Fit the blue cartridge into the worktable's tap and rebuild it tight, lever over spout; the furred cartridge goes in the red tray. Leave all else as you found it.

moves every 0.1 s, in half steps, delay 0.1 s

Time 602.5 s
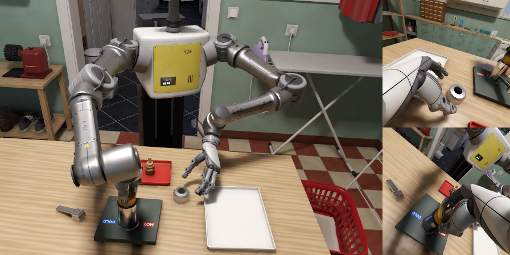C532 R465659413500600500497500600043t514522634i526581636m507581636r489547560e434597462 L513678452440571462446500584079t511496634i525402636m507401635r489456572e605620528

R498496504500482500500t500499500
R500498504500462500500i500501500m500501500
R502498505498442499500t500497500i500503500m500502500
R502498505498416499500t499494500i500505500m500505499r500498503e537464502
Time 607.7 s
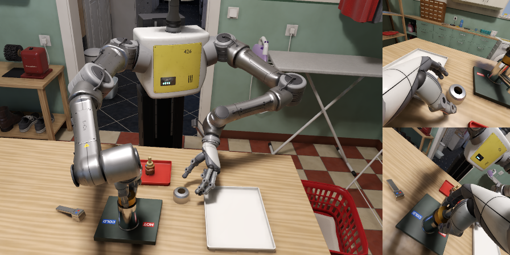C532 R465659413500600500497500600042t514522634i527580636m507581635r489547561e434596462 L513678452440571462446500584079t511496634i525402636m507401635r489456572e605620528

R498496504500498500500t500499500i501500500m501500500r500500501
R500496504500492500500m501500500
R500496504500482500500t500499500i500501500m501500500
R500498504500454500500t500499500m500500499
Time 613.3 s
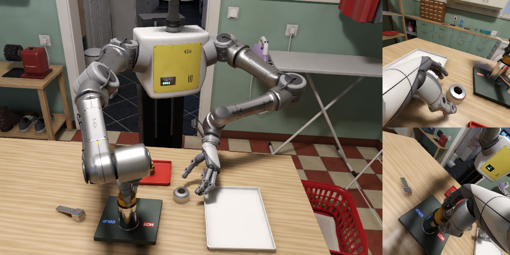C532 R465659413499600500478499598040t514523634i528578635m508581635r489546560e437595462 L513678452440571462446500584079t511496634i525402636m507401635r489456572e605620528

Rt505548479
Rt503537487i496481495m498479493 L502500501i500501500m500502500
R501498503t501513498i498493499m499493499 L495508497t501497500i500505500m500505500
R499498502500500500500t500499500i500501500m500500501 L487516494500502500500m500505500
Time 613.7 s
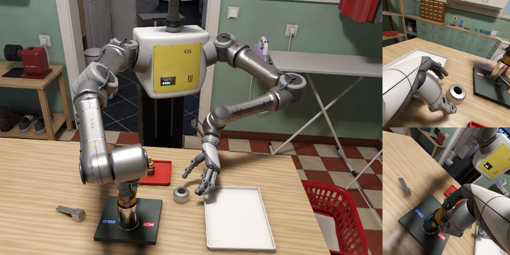C532 R465659413500600500480500598041t514523634i528578635m508581635r489546560e437596462 L513679452440571462447500584078t511496634i525402635m507403635r489456572e605620528

Rm501500500 L482520491500504500500t501497500i500505500m500505500
R499494502m500500499 L482520491t501497500i500505500m500505500
R498472504t500499500i500500499m500500499e510486502 L483520490500502500500t501497500i500505500m500505500
R498446504t500497500i500502500m500501500e515464505 L482520491500502500500t501496500i500505500m500505500
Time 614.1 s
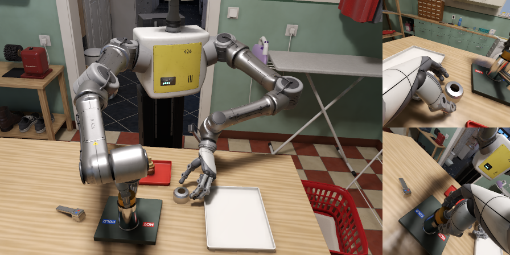C532 R465659413499600501480499598045t514521634i528581636m508584636r489546560e438596462 L509683450440571464448500586067t512492634i525409635m507409635r489456572e602623526

R497426505t499494500i499506500m500505500r500499503e518448509 L484518492500502500500t501496500i500505500m500505500
R494428508498498499500t499494500m499506500r500498506e516446508 L485516495499504502500t501496500i500505500m500505500
R486450511496488503500t500497500i498503500m499503499r500498508e507456508 Lt501496500i500505500m500505500
R481474511495476506500t500501500i498500500m499499499r500498507e499472506 L497502501t501495500i500505500m500505500
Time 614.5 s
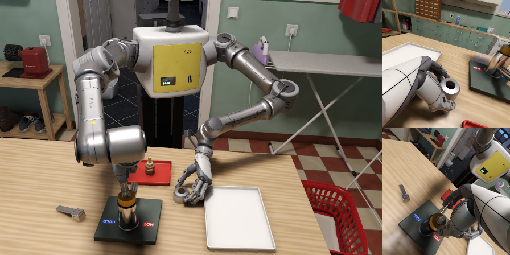C532 R463645413500600500479500598056t513515634i527586635m508589636r489545564e439584464 L505687448438571465450499587056t512488634i525415636m507416635r489456572e598626524

R481492511494468508500t500501500i499499500m499497500r500499505e493482506 Lt501495500i500505500m500505500
R481498511492464507500t500501500e489480506 Lt500501500i500501500m500505500
R477504511492462507500m500498500 Lt500495500i500502500m500501500r500500499
R476506513492462507500r500500501 L501498503t501486499i499506499m500504499r500500497
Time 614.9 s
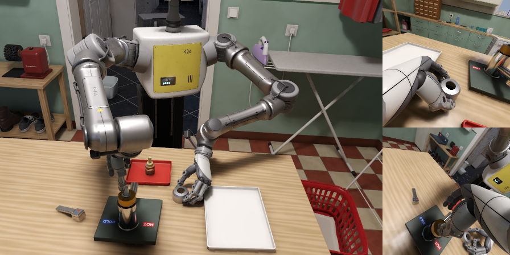C532 R459644414496600494456503590053t513516634i526585635m507586635r489543571e435576466 L505687447438571465450500587052t512487634i526418636m507419635r489456572e598627524

R474506514491462509500 Lt502477497i499510498m500508498
R474508514491462509500 Lt502477496i499511498m500509497r500500497
R474508514491464509500e476482509 Lt502477496i499513498m499512497r500500497
R474508514492464507500e470488508 Lt502477496r500500497
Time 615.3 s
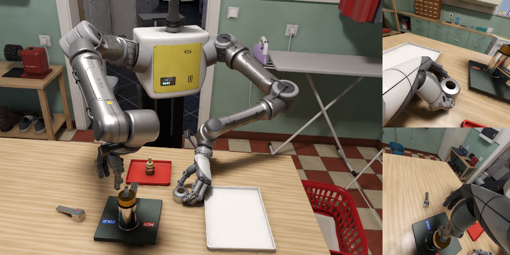C532 R453646416492599486433505574053t513516634i526585635m507585635r489543571e430568469 L505687448438571465450500587049t513484634i526419636m507419635r489456568e598627524

R473508511492462507500 Lt502477496r500500497
R472510513492462507500e472490509 L501494503t502477496r500499497
R474510514491464509500e465496508 L501470503t502477496m500511497r500499497
R474508514491464509500 L501440503t502477496r500499497
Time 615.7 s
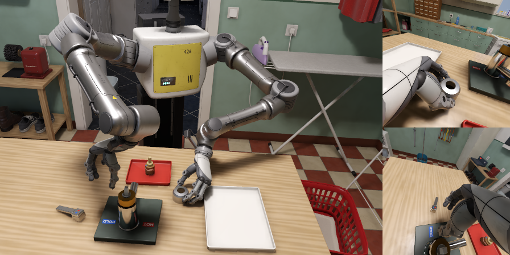C532 R447649418492597478415505553053t513516634i526585635m507585635r489543571e423564472 L505687448438571465450499587049t513484634i526419636m506420635r489455564e598626524

R472508513491464509500 L501410503t502477496r500499497
R472508513492462507500e460502510 L499394502t502477496
R472508513492462507500e456506510 L495384497t502477496r500499499
R472510513492464507500e459504512 L489386490t502477496
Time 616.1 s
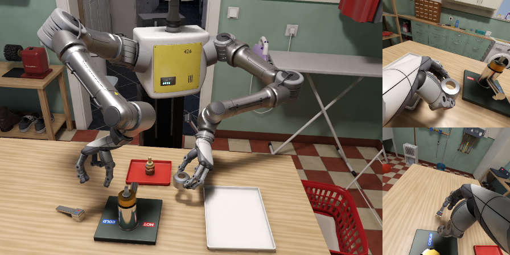C532 R442651419494595470404503528053t513516634i526585635m507585635r489543571e414562474 L505668447438570465450500587049t513484634i526419636m507420635r489454561e600615523

R472510513489464504500e449508514 L474392481t502477496
R472510513489464499500e438512519 L462402469500504500500t502477496
R468510512491464496500 L443422451500510500500t502477496
R468510512491462496500 L430444438498516499500t502477496
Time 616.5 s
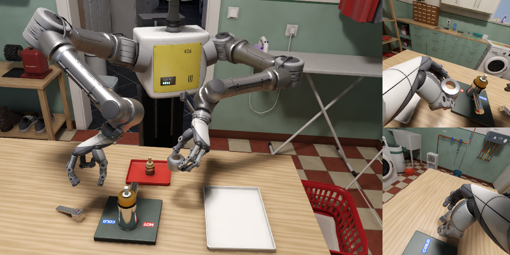C532 R436654421501593463400502502053t513516634i526585635m507585635r489543571e402563478 L499647442438571466452500588048t513484634i526419636m507420635r489454561e596600520

R470508512489462495500 L420466431498516499500t502477496
R470510512489464495500 L417480428499514502500t502477496
R470510512489464495500 L417490428499514502500t502477496
R468510512489462495500e425528547 L419494429497514501500t502477496
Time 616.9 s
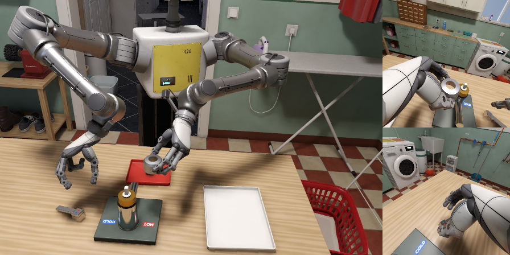C532 R430656422515590459403505475053t513516634i526585635m507585635r489543571e387564486 L482641427435571474462499592048t513484634i526419636m507420635r489454561e580596512

R468508512489462495500e422532554 L426502437497512501500t502477496
R468510512489464495500 L439510447497510501500t502477496
R471510511489464495500 L464528468497506501500t502477496
R471510511490462493500 L488546488t502477496
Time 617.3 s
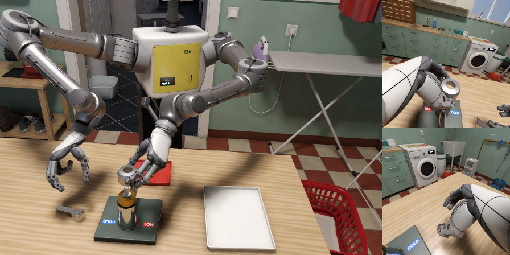C532 R424659424530586458414505449053t513516634i526585635m507585635r489543571e371569497 L467641415433571480470499595048t513484634i526419636m507420635r489454561e561600507

R471508511490462493500 L500554500t502477496
R469508510489464495500 L503548504t502477496
R470510508489464495500 L501528503t502477496
R472514507489462495500 L501512503t502477496
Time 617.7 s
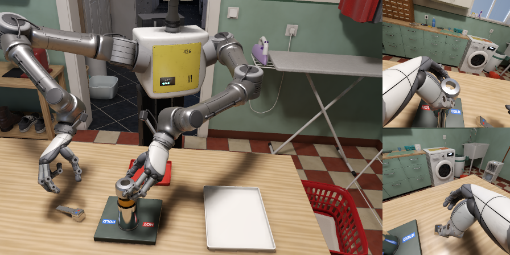C532 R418661426544582462431504428053t513516634i526585635m507585635r489543571e359575511 L466652414432571479470500596048t513484634i526419636m507420635r489454561e558606506

R478514505490462493500 Lt502477496
R483518503490466493500 L502498505t502477496
R492536498494478495500 Lt502477496
R502558496496490498500 Lt502477496
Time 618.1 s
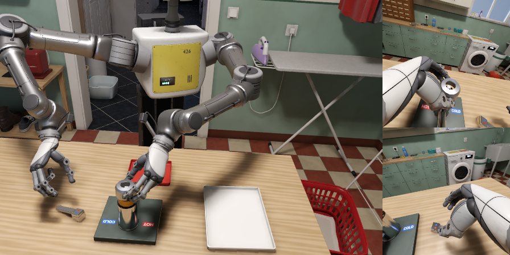C532 R414665426556577469451500413053t513516634i526585635m507585635r489543571e353579520 L466652414433571479470500595048t513484634i526419636m507420635r489454561e558607506

R512562493e525510441 Lt502477496
R517550492 Lt502477496
R510530498 Lt502477496
Lt502477496
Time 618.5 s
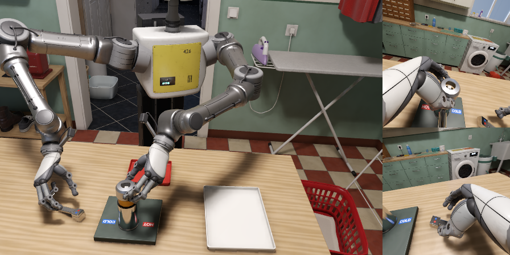C532 R416677425557577471454500411053t513516634i526585635m507585635r489543571e357580512 L466653413433571479470500595048t513484634i526419636m507420635r489454561e558607506

R501498503500500500500 Lt502477496
Lt502477496
Lt502477496
Lt502477496
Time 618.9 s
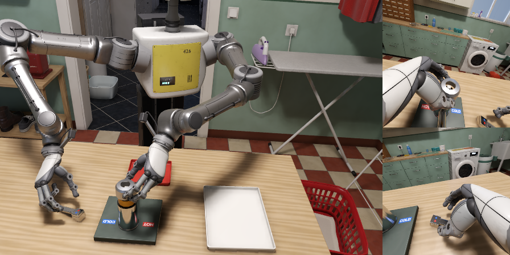C532 R416677425557577471454500411053t513516634i526585635m507585635r489543571e357581510 L466652414433571479470500595048t513484634i526419636m507420635r489454561e558607506

Lt502477496
L503498504t502477496
L504500502503500499500t502477495
L504504502t502477495
L503508504t502477496
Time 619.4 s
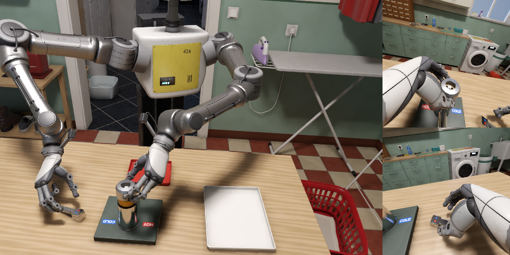C532 R416677425557577471454500411053t513516634i526585635m507585635r489543571e357581510 L467653413433571479470499595048t513484634i526419636m507420635r489454561e558607506

L503510504t502477496
L503510504t501477496
L500510504t502477496
L500510504t502477496
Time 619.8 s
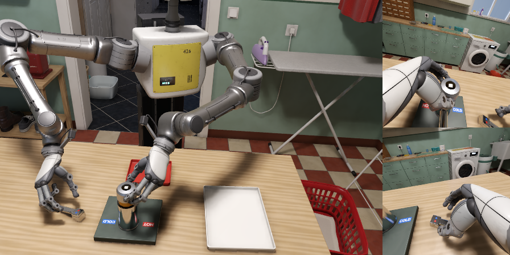C532 R416677424557577471454500411053t513516634i526585635m507585635r489543571e357581510 L467655413433571480470499595049t513484634i526419636m507420635r489454561e558608506

L501510503t502477496
L503510504t502477496
L502510505t502477496
L502508505t502477496
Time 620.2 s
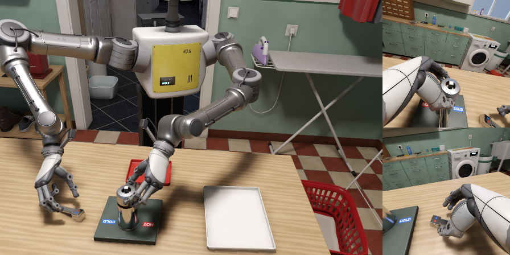C532 R416677424557577471454500411053t513516634i526585635m507585635r489543571e357581510 L467658413433571480470499595049t513484634i526419636m507420635r489454561e557610506

L501508503t502477496
L501504503t501477496
Lt502477496
Lt502477496
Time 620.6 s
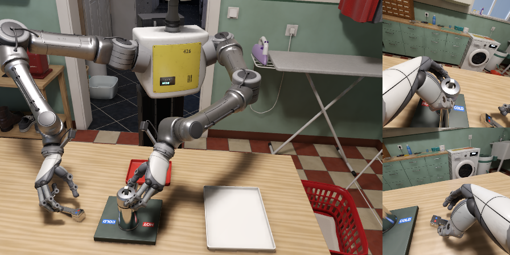C532 R416677425557577471454500411053t513516634i526585635m507585635r489543571e357581510 L467659413433571480470499595048t513484634i526419636m507420635r489454561e557611506

Lt502477496
Lt502471494i498515497m499513496
L500506504t504456487i497523494m499521493
L500512504t506450482i497526492m499524491
L501518503t506448481i497528492m499525491
L501522503t506449481
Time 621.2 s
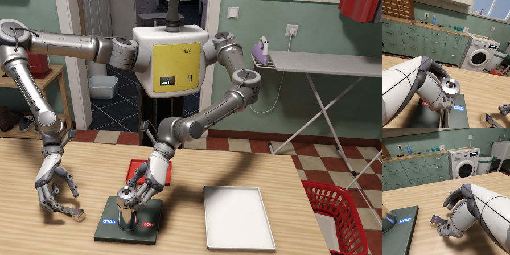C532 R417677425557577471454500411053t513516634i526585635m507585635r489543571e357581510 L467659413432571480470499595047t513483634i526420635m507420635r489454561e557611506

L501526503t506449481
L501530503t506449481
L499532502t506449481
L499532502t506449481
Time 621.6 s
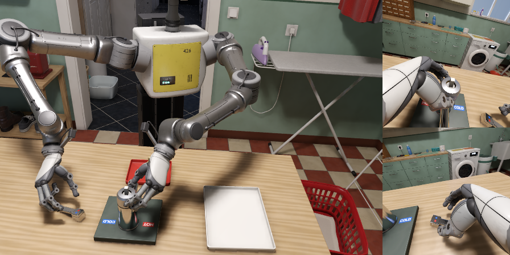C532 R416677425557577470454500411053t513516634i526585635m507585635r489543571e358581510 L467660414432570479470499595047t513483634i527420636m508420635r489454561e557612506

Lt506449481
Lt506449481
L499530502t506449481
Lt506449481
R503500499t500502500i500498500m500499500 L499526502t504460488i496521495m498519494
R509508495500498500500t501505500i500495500m500495500 L499512502501500498500t501486498i499507499m499507499
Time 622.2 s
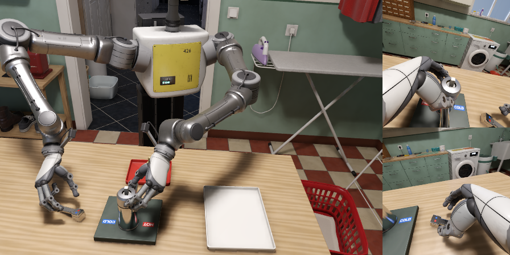C532 R417677425557577471454500411053t513516634i526585635m507585635r489543571e358581510 L467660414432570479470499595047t513483634i527420636m508420635r489454561e557612506

R515518492500496500500 L501500503500500500500t500501500i500499500m500500501
R518522491500496500500t501504500i500495500m500495500 L501498503m500499500
R520522494500496500500t501504500i500495500m500495500e508518477 Li500499500
R520518496500496500500i500495500m500495500e508524477 Lt500499500i500499500m500499500
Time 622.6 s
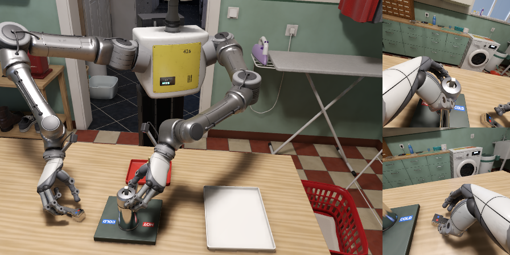C532 R419681423558577472456501410043t514521634i526580635m507580635r489543571e359582506 L467661413432570479470499595051t513486634i527418636m508419635r489454561e557612507

R517520497500496500500t501504500i500495500m500495500e508526479 L502492505t500501500i500497500m500497500
R519518493t501504500i500495500m500495500e508528479 L515480509t499504500i499494500m500493500r500501503
R517518492500496500500i500495500m500495500e507528481 L532466513t499506500i499492500m500490500r500501506
R512512497t501504500i500495500m500495500 L542458518t499506500i499491500m499489500r500501506
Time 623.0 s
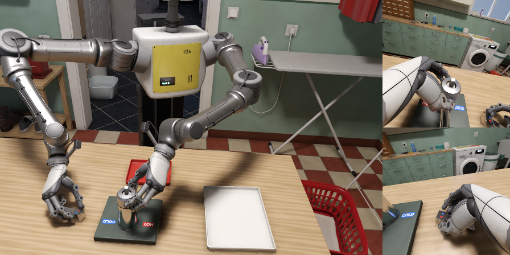C532 R423685421559577474458501409032t514525634i526573635m507574635r489543571e360587503 L468659414432570479470499595056t512487634i527415636m508415635r489454561e559611507

Rt501504500i500495500m500495500 L547460522t499506500i499490500m499490500r500501506
Rt500501500i500495500m500495500 L554468530t499507500i499490500m499490500r500502505
Rt500505499i499497499m500498499 L564478539t499509500i499490500m500490500
Rt501516496i498493498m499494497r500501497 L575494548t499506500m500494500
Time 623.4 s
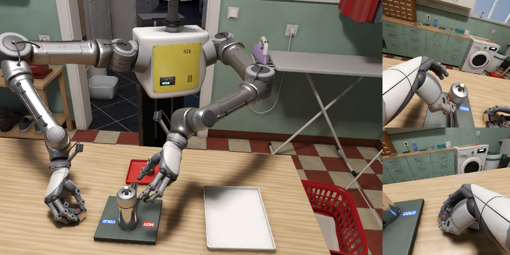C532 R424687421559577475460501409026t515527634i526569636m507569636r489543571e361589502 L477652418432570479470500595077t511495634i526402636m507402635r489456569e570606509

Rt503527491i498489496m499490495r500500497 L581504558m500498500r500500501
Rt503528491i498487496m499488495r500500497 L586510562
R501494503t503528491i498486495m499487495r500500497 L585512564
R501480503500502500500t502527491i498485495r500500497 L581512562
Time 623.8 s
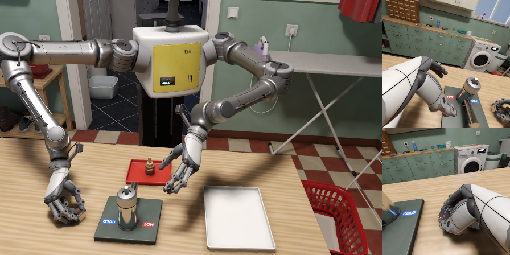C532 R424687421559577475460501409023t515530634i525568636m507568635r489543568e361589502 L493651428432570478470500595089t510502634i525396636m507396635r489457571e589604516

R501460503499506502500t502527491r500500497 L577512558501500498500
R501438503501518503500t502528490r500501497 L564508548
R503422504503528504500t502528490i498486495r500501497 L547506537
R503410504507534503500t502528490r500501497 L524504520
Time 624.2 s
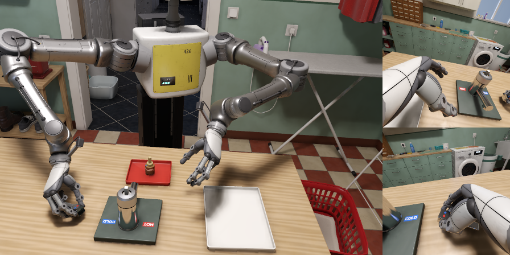C532 R424680421557577471454501411022t515529634i526568635m506568635r489544565e360586504 L509654439433570478469500595089t510502634i525396636m507396635r489457571e604605526

R505404504507536503500t502527491m500487494r500501497 L509502509
R506404505507538503500t502527491
R511406505507538503500t502527491r500501499
R519412502506538505500t502527490r500501499
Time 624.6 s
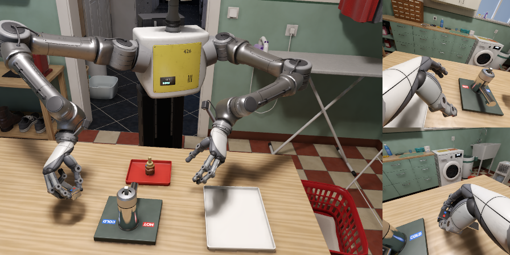C532 R424662421546580462433503426022t515530634i526568635m507568635r489545561e359580508 L512654441433571479470500595089t510502634i525396636m507396635r489457571e607605528

R531420499506538505500t502527490e543480452
R544434496506540505500t501527490
R554442492506540505500t501527491
R566456491506540505500t501527491
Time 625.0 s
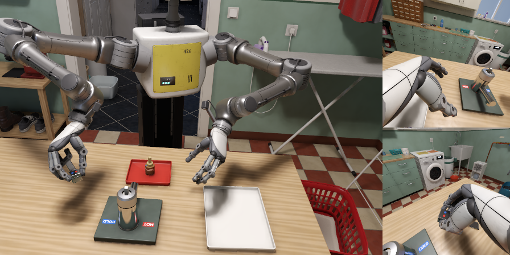C532 R428646420532583455415504447022t515530634i526568635m507568635r489546560e365576501 L512654441433571479470500595089t510502634i525396636m507396635r489457571e607605528

R576466489506540505500t501527491
R589476489506538505500t501527491 L500498504
R599484487506538505500t501527491
R602490486506540505500t501527491
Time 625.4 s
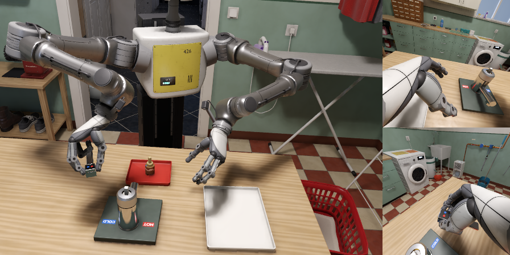C532 R442639418516586452404503473022t515530634i526568635m507568635r489546560e384574484 L512654441433571479470500595089t510502634i525396636m507396635r489457571e607605528

R599494487506538505500t501527491e643498435
R582502490505530504500t501527491e627490456
R559510492503522504500t501527491e599490473
R530526497500512500500t501527491e562498485
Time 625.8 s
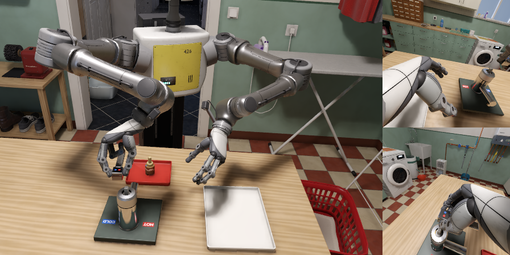C532 R461638415501589454400500499022t515529634i526568635m507568635r489546560e412573471 L512654441433571479470500595089t510502634i525396636m507396635r489457571e607605528

R511536501t501527491e537500493
R499526502t501527491e517502497
R498508504t501527491
Rt500527491
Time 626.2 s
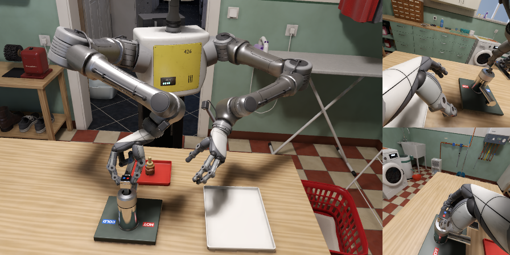C532 R465645414498589454400500504022t515529634i526568635m507568635r489546560e420572469 L512654441433571479470500595089t510502634i525396636m507396635r489457571e607605528

Rt500527491
R501498503502500501500t500527491
R501498503505502504500t500527491
R501500503506504505500t500527491
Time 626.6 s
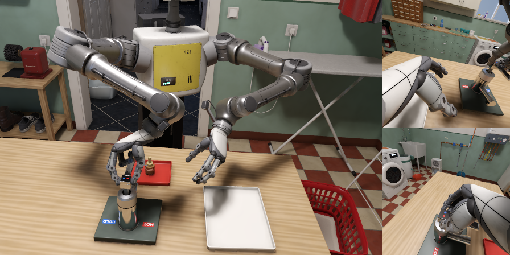C532 R465645414498589455400500504022t515529634i526568635m507568635r489546560e420572469 L512654441433571479470500595089t510502634i525396636m507396635r489457571e607605528

R501504503t500527491
R498508504t500527491
R498508504t500527491
R500508504t500527491
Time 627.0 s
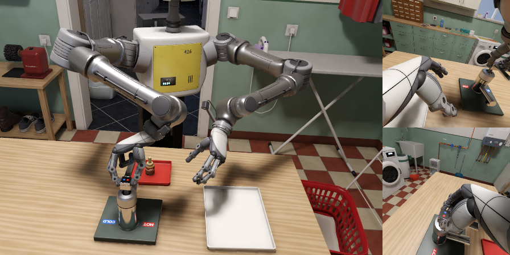C532 R465646414495590457400498506022t515529634i526568635m507568635r489546560e422573468 L512654441433571479470500595089t510502634i525396636m507396635r489457571e607605528

R501508503t500527491
R501510503t500527491
R501510503t500527491
R501510503t500527491
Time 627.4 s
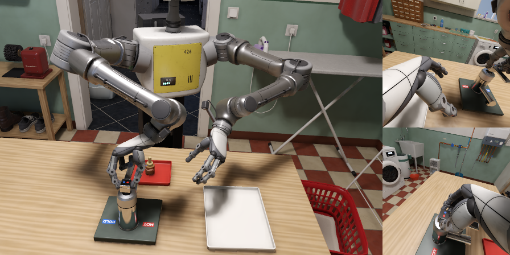C532 R465648414495590457400498506022t515529634i526568635m507568635r489546560e422574468 L512654441433571479470500595089t510502634i525396636m507396635r489457571e607605528

R501508503t500527491
R501504503t500527491
R500502504502500501500t499527491
Rt499527491
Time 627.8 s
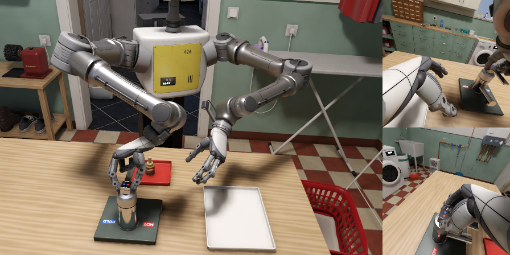C532 R465650414495590457400498506022t515530634i526568635m507568635r489546560e422575468 L512654442433571479470500595089t510502634i525396636m507396635r489457571e607605528

Rt499527491
Rt500529490i498485495m499486494
R501506503t501537485i497481493m499482492
R501512503t501538484m499482491
R499514502t501538484i497480492
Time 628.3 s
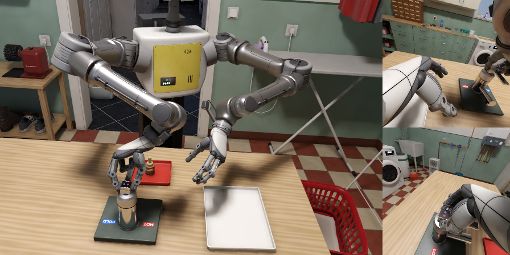C532 R465650414495590457400498506022t515530634i526568635m507568635r489546560e422575468 L512654442433571479470500595089t510502634i525396636m507396635r489457571e607605528

R499516502t501538484
R499518502t501538484
Rt504538484
R499518502t504538484
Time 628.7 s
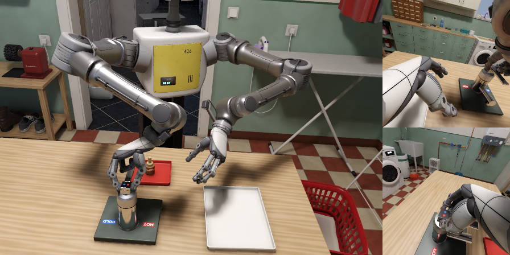C532 R465651414495590457400498506021t515530633i527567635m507568635r489546560e423576467 L512654442433571479470500595089t510502634i525396636m507396635r489457571e607605528

R499518502t504538484
Rt504538484
Rt504538484
Rt504538484
Rt504538484
R500500500500500500500t504533487i496483494m499484493
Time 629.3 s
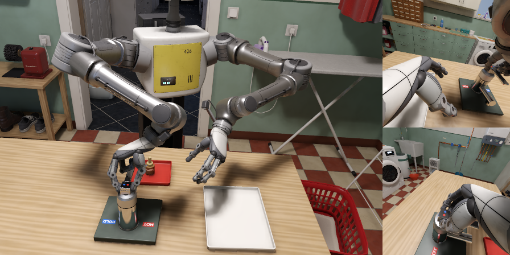C532 R465651414495590457400498506021t515531633i527568635m507568635r489546560e423576467 L512654442433571479470500595089t510502634i525396636m507396635r489457571e607605528

R499498502t501514496i498493498m500493497
R501500503t500500499i501500500m500499500
Rt500499500i501501500m500501500
hold
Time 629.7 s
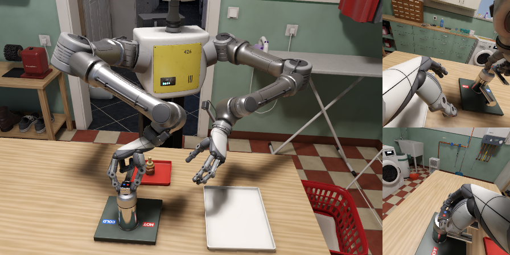C532 R465651414495590457400498507025t515529633i527569636m507569635r489546560e422576468 L512654441433571479470500595089t510502634i525396636m507396635r489457571e607605528

Ri500501500m500501500
R501496503t500499500i500502500m500502500
R501482512t499495500i499507500m500506500r500499502
R501462521t498491500i499510500m500510500r500499506e503474508
R500448529t498490500i499511500m500511500r500499507e502456514
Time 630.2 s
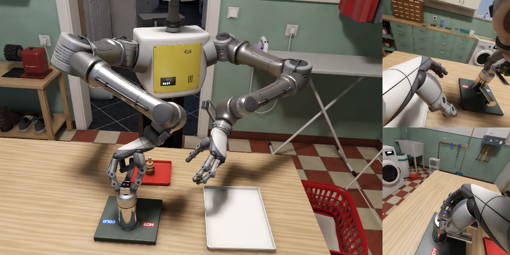C532 R465651414495590457400498506028t515527634i528571636m507572635r489546560e422575468 L512654441433571479470500595089t510502634i525396636m507396635r489457571e607605528

R495444535t498490500i499511500m500511500r500499506e496454518
R482446542493500501500t498490500i499510500m500510500r500499505e484450524
R468452549487500500500t498490500i499511500m500511500r500499504e473450529
R450460558478500501500t499491500i500509500m500509500e452458533
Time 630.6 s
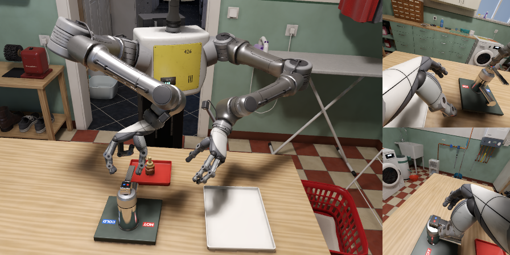C532 R463639421495589455400498506057t513514634i526587636m507587635r489544568e420565472 L512654442433571479470500595089t510502634i525396636m507396635r489457571e607605528

R435468567473498501500t499495500m500506500e436472534
R430472569471498500500e433480535
R431474567471500500500i500501500
R443480555478500501500
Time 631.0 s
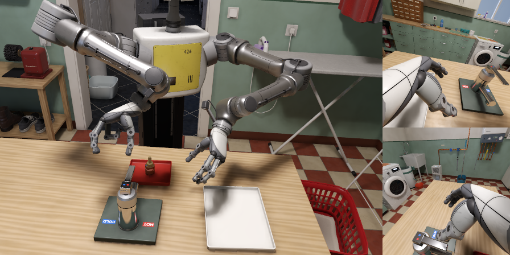C532 R451632433497580440400500505074t511506634i526596636m507596635r489544571e406557480 L512654442433571479470500595089t510502634i525396636m507396635r489457571e607605528

R456484541482500500500e467490524
R476492524e490490513
hold
hold
